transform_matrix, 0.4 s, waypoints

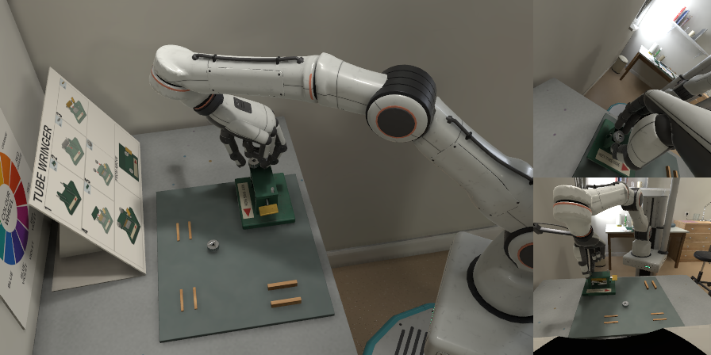R 648 -27 115, -1 0 -100, -86 -51 0, 30, tips 21 41 176, 34 92 178, 9 92 178, -14 57 88, -31 56 79. Base. Camera 251 732 934, 30 -63 -72, -91 -41 -2
matrix: 0.511 -0.859 -0.007 0.648 -0.859 -0.511 0.003 -0.027 -0.006 0.004 -1.000 0.115; gripper: 0.030; thumb: 0.021 0.041 0.176; index: 0.034 0.092 0.178; middle: 0.009 0.092 0.178; ring: -0.014 0.057 0.088; little: -0.031 0.056 0.079
base: 0.000 0.000 0.000

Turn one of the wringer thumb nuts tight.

matrix: 0.922 -0.386 -0.003 0.647 -0.386 -0.922 -0.005 -0.025 -0.001 0.006 -1.000 0.117; index: 0.034 0.093 0.178; middle: 0.009 0.094 0.178; ring: -0.015 0.057 0.093; little: -0.030 0.056 0.083
